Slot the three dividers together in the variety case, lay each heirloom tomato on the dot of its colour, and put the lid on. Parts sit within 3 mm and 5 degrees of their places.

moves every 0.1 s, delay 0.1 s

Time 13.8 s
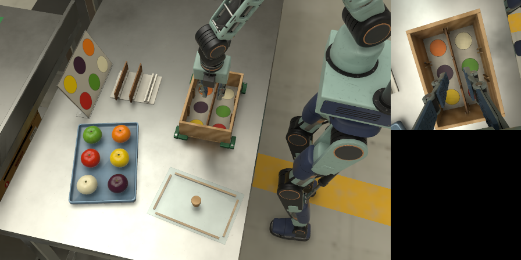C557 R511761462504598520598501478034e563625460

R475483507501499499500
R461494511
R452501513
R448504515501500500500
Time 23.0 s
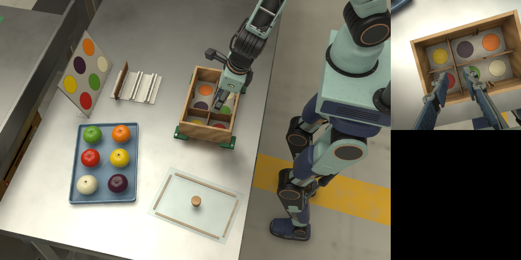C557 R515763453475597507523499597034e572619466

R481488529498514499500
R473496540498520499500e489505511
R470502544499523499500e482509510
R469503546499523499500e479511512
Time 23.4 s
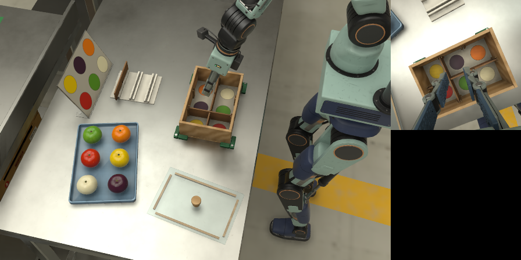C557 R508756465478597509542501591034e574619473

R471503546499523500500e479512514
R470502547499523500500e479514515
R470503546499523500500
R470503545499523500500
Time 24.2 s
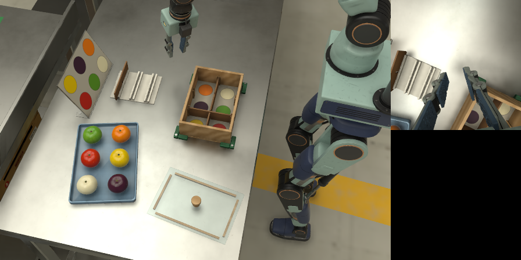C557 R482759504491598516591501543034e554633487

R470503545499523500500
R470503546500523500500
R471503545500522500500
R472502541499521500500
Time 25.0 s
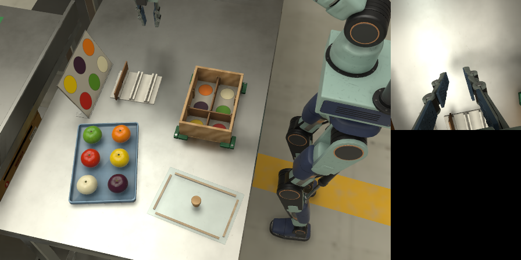C557 R459761539504599515598499482034e535664501

hold
hold
R499500500500500500500
B500502500
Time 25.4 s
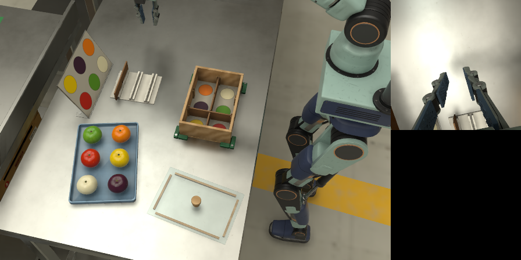C557 R459761540503599515598500481034e535665501

R500500500 B501507500
B502512500
B502516500
B502521500
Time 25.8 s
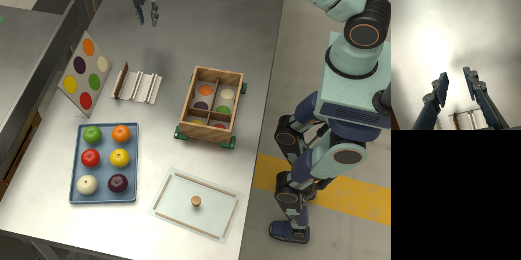C557 R458761538503599515598500481034e534665499

B503525499
B503528499
B503531499
B504534500
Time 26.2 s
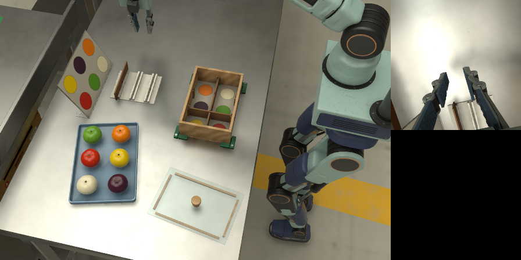C557 R453761527503599515598500481034e529665486

B504535500
B504537500
B504537499
B505537499
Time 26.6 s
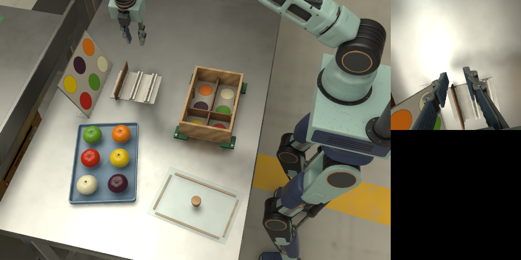C557 R447761512503599515598500481034e523665471

B505536499
B504536500
B503534500
B503531499
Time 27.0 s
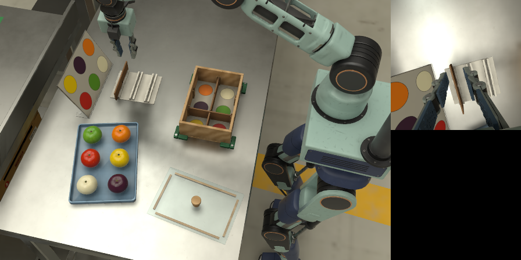C557 R441761498503599515598500481034e517665457

B504528499
B503524500
B502520500
B502516500
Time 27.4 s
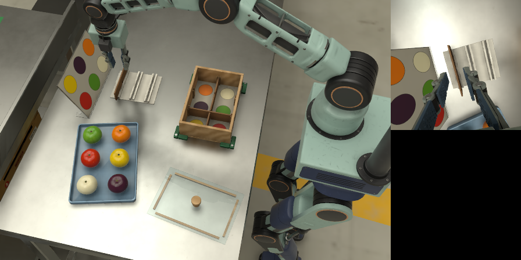C557 R437761488503599515598500481034e514665449

B502512500
B501508500
hold
hold
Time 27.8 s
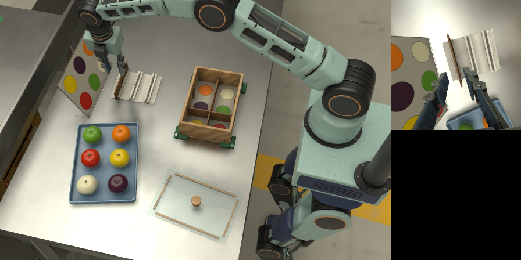C557 R435761483503599515598500481034e511665444

hold
hold
hold
R501511501
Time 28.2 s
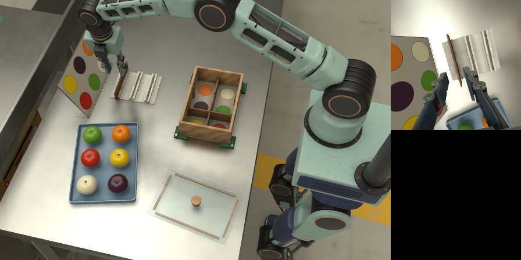C557 R435761483503599515598500481034e511665444

R501522503
R501531503
R500532502
R500528501
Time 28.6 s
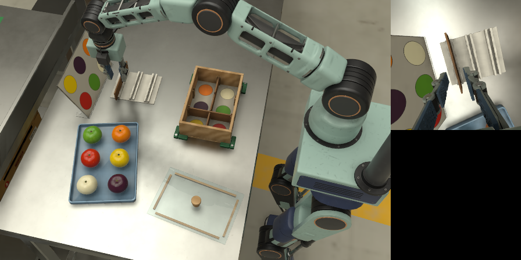C557 R436771484503599515598500481034e510668445

R500522500
R501513500
R500504500
hold
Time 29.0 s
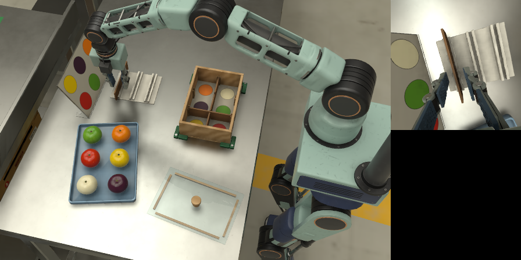C557 R436778484503599515598500481034e508674446

R500500500500499500466
hold
hold
hold
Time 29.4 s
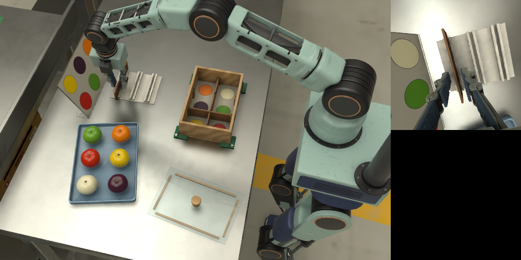C557 R436778484503599515598500482019e509674446

hold
hold
hold
hold
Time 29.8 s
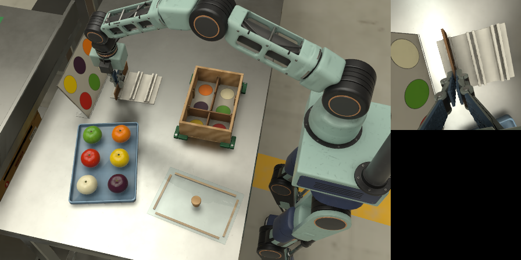C557 R436778484503599515598500482003e509674446

R500488500
R500475500
R501459499500495500500
R503453499500488500500
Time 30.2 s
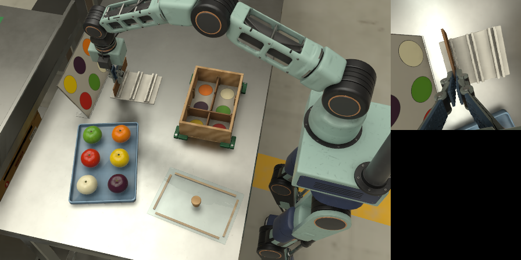C557 R436771484503599515598500482003e510670445

R512455498500481500500
R524467496500476499500
R539482495500474499500
R549495492499474500500
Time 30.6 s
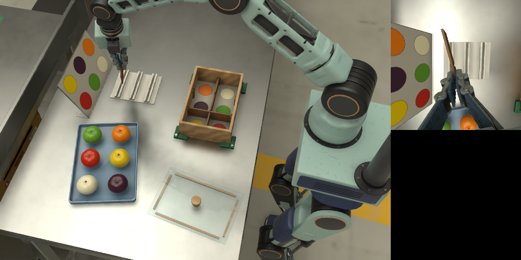C557 R443754483498599516599500513003e518653445

R554501491499474500500
R555503491500474499500
R556505490500475498500
R556505490499475498500
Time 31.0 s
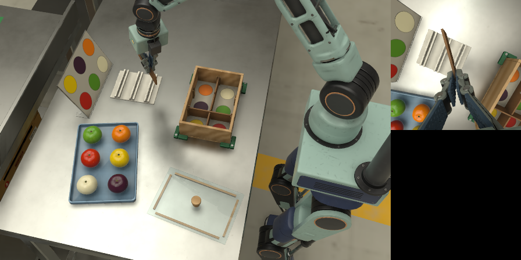C557 R466755479491599515587500550003e536635446

R557504491499475499500
R556504491499475499500
R555504491499475499500
R554504492499475499500e541488508
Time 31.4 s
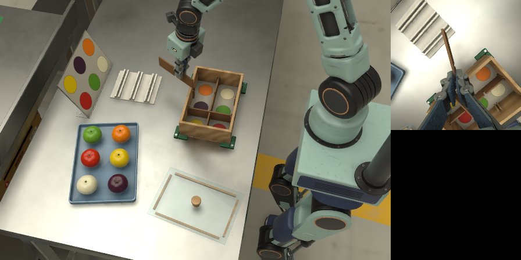C557 R490757475488599510562500578003e553625447

R547504493500479499500e538492510
R537503494500483499500e532496510
R532503494499485499500e532499513
R530502496499486499500e535502517
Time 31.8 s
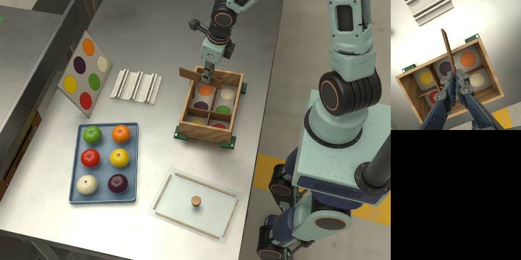C557 R509758472486599507535499594003e569620450

R527502497499488500500e535504518
R516501498500493500500e523504513
Re509502506
R500500500
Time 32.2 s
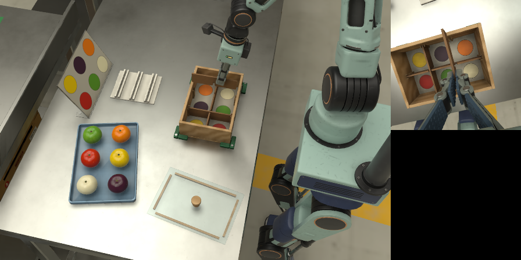C557 R519759471485599504521499598003e583621456

hold
hold
R502504501
R503508501
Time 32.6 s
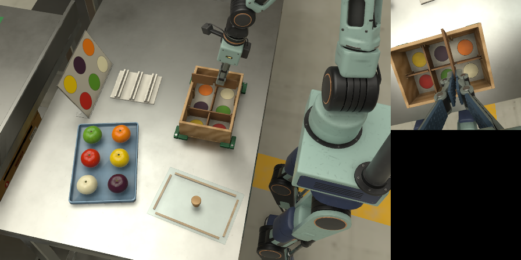C557 R519759471486599504522499598003e583622456

R502511500499500500500e498507511
R501512500e498508514
R501514501e495509514
R500517500e492511515
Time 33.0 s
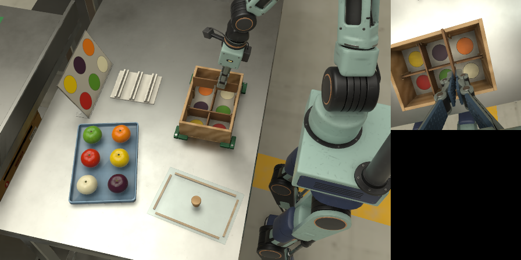C557 R520764471486599503522500598003e582624460

R500521500e487512514
R500522500e483510510
R500521500e481509507
R500519500e481508505
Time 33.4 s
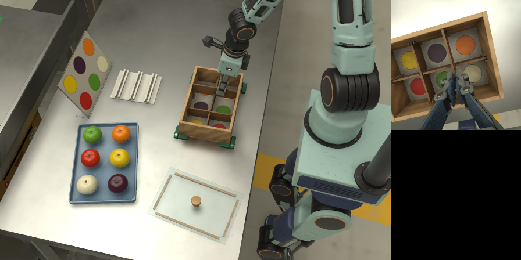C557 R520773471486599503521500598003e577629466

R500515500e484506503
R500512500e487505502
R500506500e492503501
R500502500e497501500
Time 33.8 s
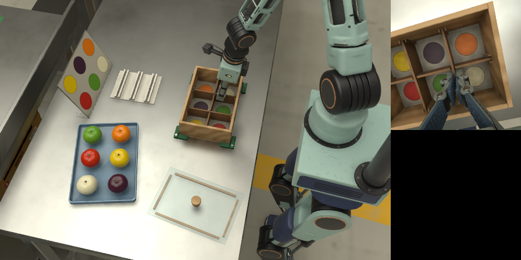C557 R520779471486599503521500598003e570632468

Re498501500
hold
hold
R500502500500500500528
hold
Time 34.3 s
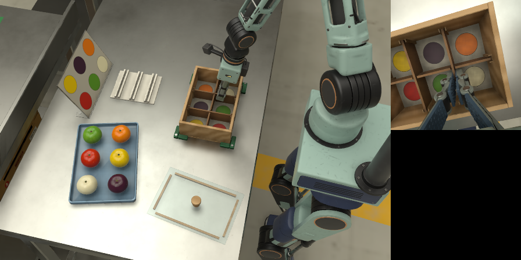C557 R520779471486599503521500598003e569632468

hold
hold
hold
hold
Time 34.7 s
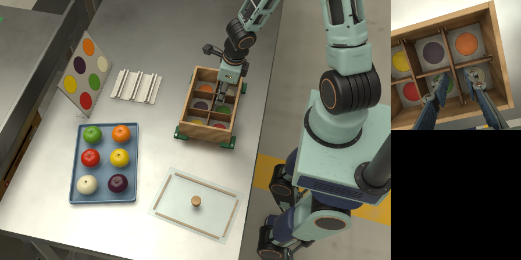C557 R520780471486599503521500598034e569632468

hold
R500496500
R500490500
R500482500
R500475500
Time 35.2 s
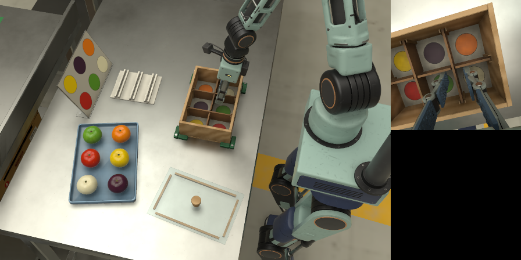C557 R520777471486599503522500598034e571631468

R500468500
R499464499500500500530e536491492
R494467495499502500500e530496497
R487473491499506499500e514498498
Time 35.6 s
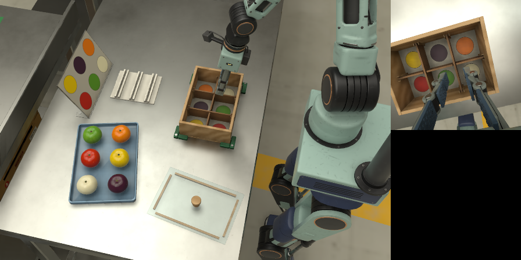C557 R519762470486599504522499598038e586625463

R473485482499510499500
R462495474498514498500
R458501469498517498500
R458502469498517498500
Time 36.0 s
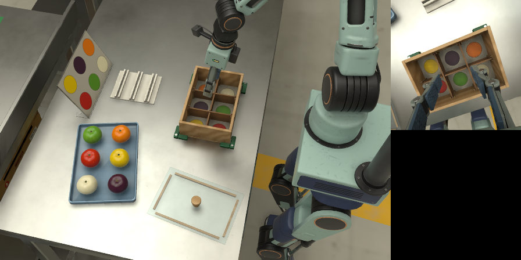C557 R509757463488599504535500594064e579625462

R457502468498517499500e454507492
R457503469498517499500e456509491
R457503469498517499500
R458502469498516498500
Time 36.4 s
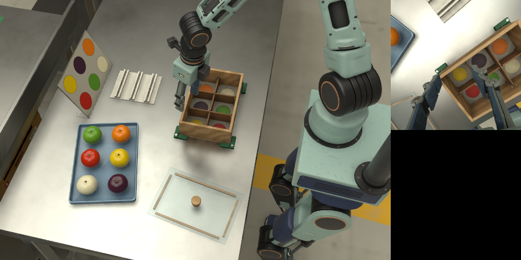C557 R490758450492600504559501581064e559628459

R457502469498517498500
R457502469499517499500
R457502469499517499500
R458502469498517499500
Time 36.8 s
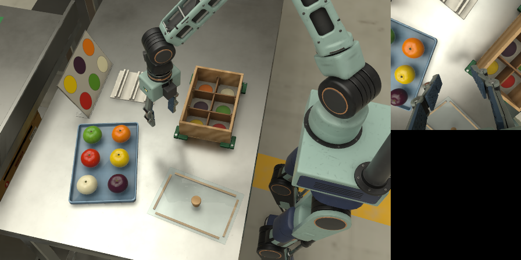C557 R471759436496600503577501563064e541636454

R457503469498517499500
R458503470499516499500
R460508471499515499500
R464514474499514500500
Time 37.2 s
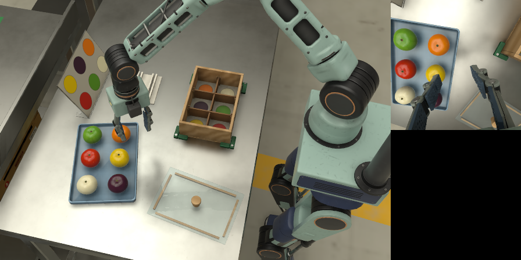C557 R453760423500600501591500542064e525645446

R476518482499510500500
R488518491499505501500
R496512498
R499504501500500501500
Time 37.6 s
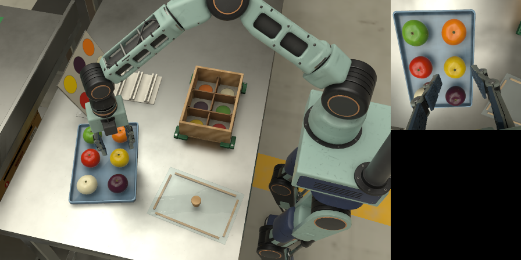C557 R442767415501600500596499528064e515656440

hold
R500500500
hold
R500502500500505500500
R501506500500510500500
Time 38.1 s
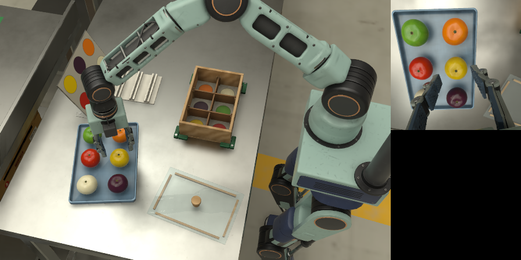C557 R442768415500600500596500527064e514656440

R501510500500516500500
R501514500500520500500
R501516500500516500500
R500515500500509500481
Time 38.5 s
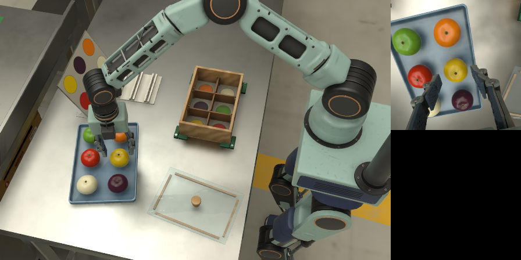C557 R442773415500600500600500503064e513657438

R500509500
R500503500
hold
R500500500500500500500
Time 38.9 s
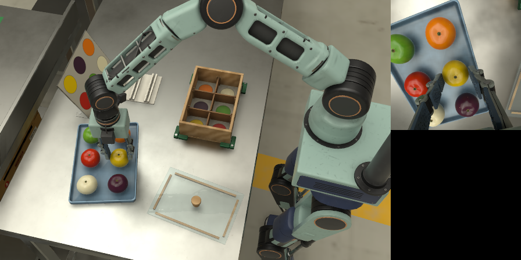C557 R442776415500600500600500498049e512659438

hold
R500500500500500500497
hold
hold
R500494500
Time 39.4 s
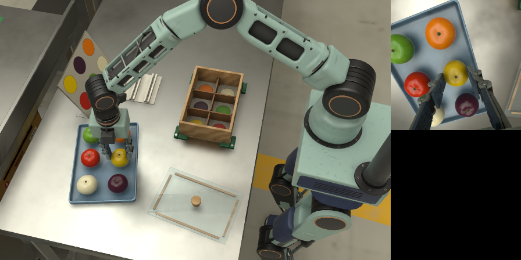C557 R442776415500600500600500498047e512659438

R500487500
R501473501500503500500e509487503
R504463503500506500500
R512458507500513500500
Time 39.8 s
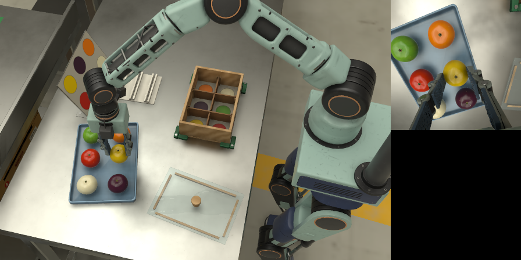C557 R442768415500600500600500495047e514655438

R523460512500519500500
R533471519500521500500
R541484524500521499500
R545494526500520499500
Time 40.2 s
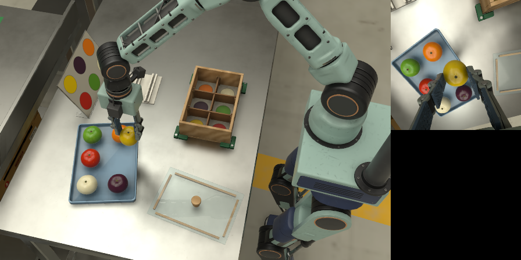C557 R456753423499600500593501464047e530637440

R546499526500519499500
R546500525500518499500
R546500526500518499500
R546499527500518499500
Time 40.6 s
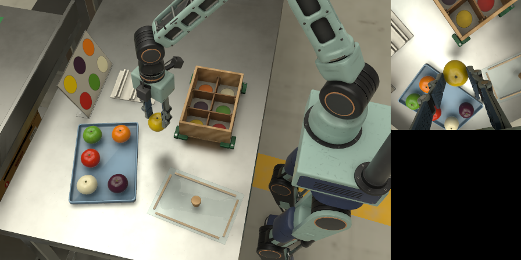C557 R474753433499600500582501442047e541629441

R545500526500518499500
R545502526500519499500
R543505524500518499500
R532513518500513499500
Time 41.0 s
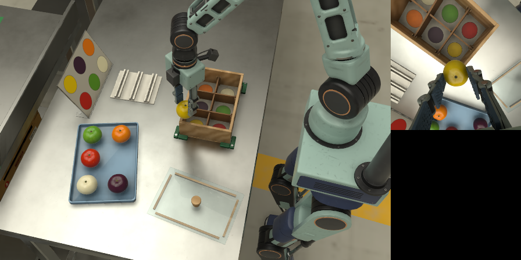C557 R494753444499600500562501422047e554621439

R520522512500508499500
R509527505
R503526501
R500515500
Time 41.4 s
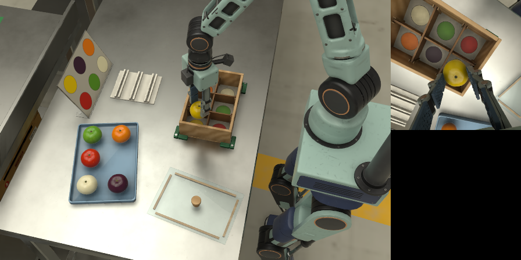C557 R502763448500600499554500416047e555622442

hold
hold
hold
R500500500
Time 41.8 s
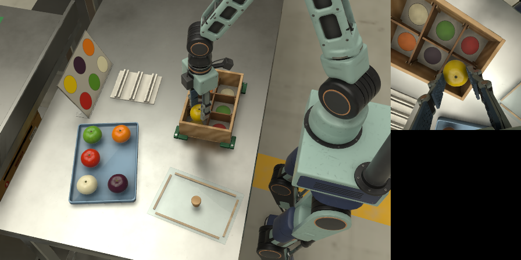C557 R501765448500600500554500416047e552624443

R498500499
R493501497
R491502497
R495504498
R499509499
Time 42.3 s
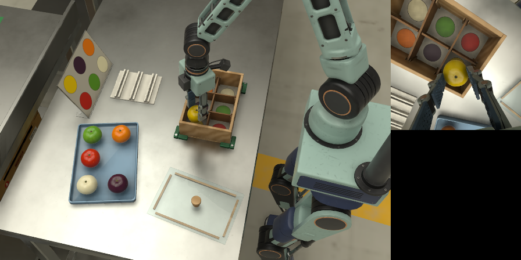C557 R499766447500600500554500416047e549625443

R500516499
R499518499
R499515499
R500511500
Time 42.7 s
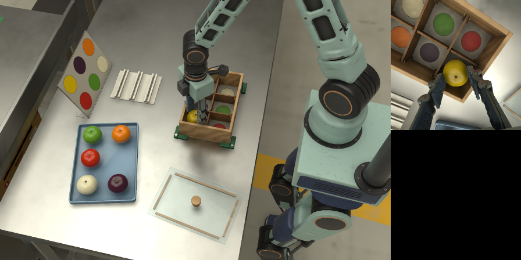C557 R499772447500600500554500416047e545628444

R501508501
R501505501
hold
hold
